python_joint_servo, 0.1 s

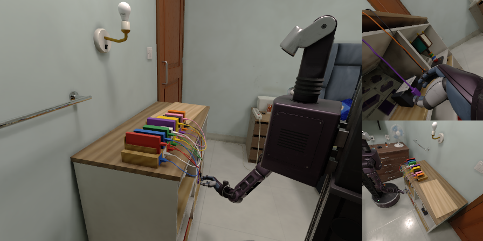R joints 13 24 -72 55 -84 -64 -131, 458 -154 511, 86 50 -12, 50 -86 1, 27, tips 12 19 104, 20 60 105, 5 59 105, -8 34 55, -18 33 50. Torso joints 509. Base. Camera -15 631 1214, 59 -73 -34, -77 -64 3
arm.servo_j([0.227, 0.412, -1.258, 0.959, -1.458, -1.114, -2.286])
arm.gripper.move(0.027)
arm.move_thumb(0.012, 0.019, 0.104)
arm.move_index(0.020, 0.060, 0.105)
arm.move_middle(0.005, 0.059, 0.105)
arm.move_ring(-0.008, 0.034, 0.055)
arm.move_little(-0.018, 0.033, 0.050)
torso.move(0.509)
base.move(0.000, 0.000, 0.000)

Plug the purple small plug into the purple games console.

arm.servo_j([0.250, 0.380, -1.257, 0.913, -1.458, -1.099, -2.278])
arm.move_thumb(0.013, 0.019, 0.104)
